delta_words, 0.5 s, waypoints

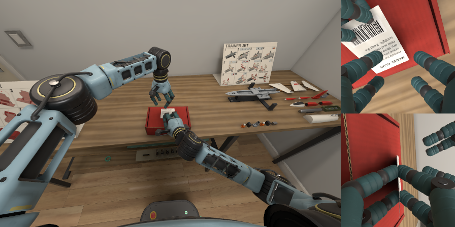R -13 434 360, -34 36 87, 4 -92 40, 0, tips 19 -5 129, 19 4 130, -19 6 130, -19 -3 130. L -42 399 433, 0 100 -1, -91 0 41, 36, tips 19 26 131, 19 -26 131, -19 -26 131, -19 26 131. Base. Head -4 48. Camera 1365, 0 75 67, 100 0 0

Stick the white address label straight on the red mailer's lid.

R down 16 near 4 tipnear 14 ccw 1t500525483i500459459m500460463r500540462 L right 28 down 56 away 2 tipaway 0 close 1t500500500i500500500m500500500r500501500 B500500500
